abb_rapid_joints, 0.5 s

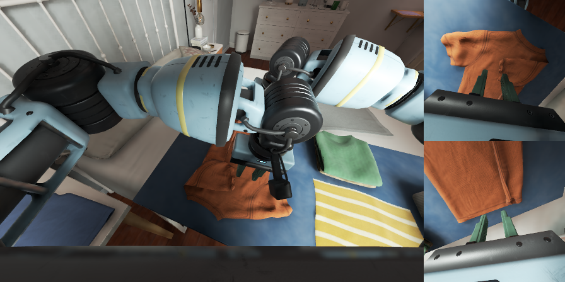R joints 123 34 -88 90 -96 82 -96, 610 -158 891, 20 9 -97, 45 88 17, 30. L joints 128 -4 -90 99 -84 93 -91, 374 -89 895, 2 7 -100, 23 97 7, 30. Torso joints 338. Base. Head 0 52. Camera 213 3 1232, 62 0 -78, 0 -100 0
T_ROB_R: MoveAbsJ [122.9,34.3,-87.6,89.6,-95.8,81.9,-96.3], vmax, fine, tool0;
T_ROB_R: g_MoveTo 30.3;
T_ROB_L: MoveAbsJ [128.1,-3.7,-90.0,98.6,-84.2,93.0,-90.9], vmax, fine, tool0;
T_ROB_L: g_MoveTo 30.2;
Set_torso [338.4];
Set_base [0.0,0.0,0.0];
Set_head [0.1,51.5];

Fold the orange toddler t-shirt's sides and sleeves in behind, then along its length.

T_ROB_R: MoveAbsJ [122.9,33.9,-87.7,89.3,-95.8,82.0,-96.3], vmax, fine, tool0;
T_ROB_L: MoveAbsJ [128.0,-3.6,-90.1,98.6,-84.2,92.9,-91.0], vmax, fine, tool0;
Set_base [-25.8,-58.7,0.5];
